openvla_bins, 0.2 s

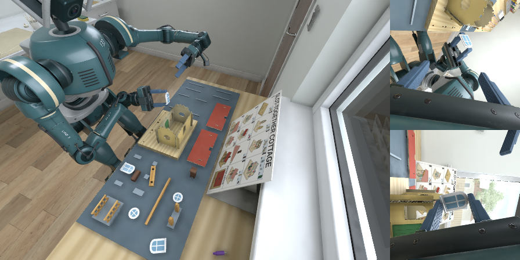R -137 -148 803, 98 0 -19, -9 -88 -47, 51. L -82 -287 844, -60 79 -14, 14 -6 -99, 100. Base. Camera 679, 5 -65 -76

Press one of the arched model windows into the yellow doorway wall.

120 157 142 166 134 151 109 128 128 128 128 128 128 231 128 128 128
